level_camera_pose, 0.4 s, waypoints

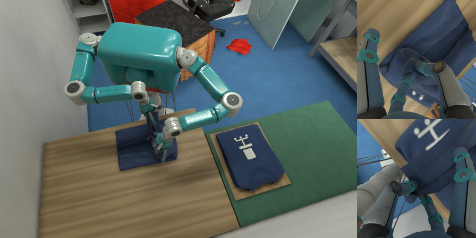R -156 964 602, 15 99 4, -92 15 -36, 0, tips 0 -6 122, 76 0 122, 0 8 121, -75 0 122. L -99 983 398, -36 93 -9, -89 -37 -27, 0, tips 0 7 121, 75 0 122, 0 -6 122, -84 0 118. Base. Camera 1132, 0 86 50, 100 0 0
R461741401515599504408515464000t500500500i500500500m500500500r500500500 L475746349464593491411463473000t500500500i500500500m500500500r500500500 B500500500

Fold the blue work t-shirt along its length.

R462741401515599505408516464000t500529473i501500499m500464464 L476746350464593491412463472000t500473477m500538459r499500500
